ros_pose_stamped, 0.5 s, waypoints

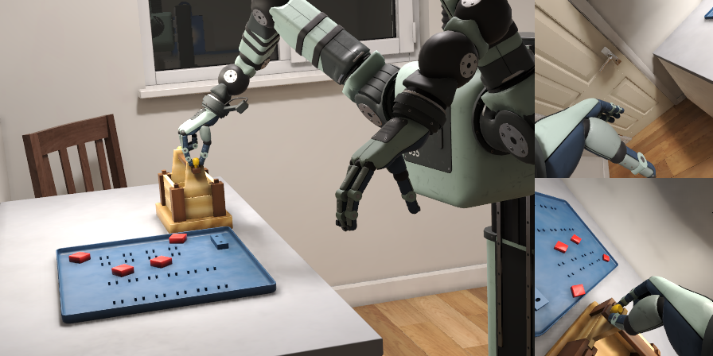R 344 -595 166, 6 2 -100, 99 -15 6, 4, tips 13 27 104, 13 48 105, 6 38 52, -8 36 47. L 437 352 266, 0 0 -100, -100 0 0, 81, tips 13 10 103, 18 -89 104, 3 -89 105, -11 -90 102. Base. Camera 974 1257 554, -39 -90 -22, -91 41 -7
right_pose: {position: {x: 0.3437, y: -0.5946, z: 0.1658}, orientation: {x: 0.757, y: 0.652, z: 0.028, w: 0.012}}
right_gripper: {position: 0.0040}
right_thumb: {thumb_x: 0.0130, thumb_y: 0.0266, thumb_z: 0.1043}
right_index: {index_x: 0.0133, index_y: 0.0484, index_z: 0.1054}
right_middle: {middle_x: 0.0056, middle_y: 0.0380, middle_z: 0.0523}
right_ring: {ring_x: -0.0083, ring_y: 0.0355, ring_z: 0.0472}
left_pose: {position: {x: 0.4369, y: 0.3516, z: 0.2661}, orientation: {x: 0.707, y: -0.707, z: -0.001, w: 0.001}}
left_gripper: {position: 0.0806}
left_thumb: {thumb_x: 0.0126, thumb_y: 0.0103, thumb_z: 0.1033}
left_index: {index_x: 0.0177, index_y: -0.0890, index_z: 0.1043}
left_middle: {middle_x: 0.0034, middle_y: -0.0895, middle_z: 0.1053}
left_ring: {ring_x: -0.0105, ring_y: -0.0901, ring_z: 0.1021}
base: {forward: 0.0000, left: 0.0000, turn_left: 0.000}

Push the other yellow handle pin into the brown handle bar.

right_pose: {position: {x: 0.3436, y: -0.5953, z: 0.1599}, orientation: {x: 0.757, y: 0.652, z: 0.029, w: 0.012}}
right_gripper: {position: 0.0000}
right_thumb: {thumb_x: 0.0130, thumb_y: 0.0326, thumb_z: 0.1023}
right_index: {index_x: 0.0143, index_y: 0.0434, index_z: 0.1034}
right_middle: {middle_x: 0.0056, middle_y: 0.0380, middle_z: 0.0522}
right_ring: {ring_x: -0.0083, ring_y: 0.0352, ring_z: 0.0475}
left_pose: {position: {x: 0.4371, y: 0.3515, z: 0.2661}, orientation: {x: 0.707, y: -0.707, z: -0.001, w: 0.000}}
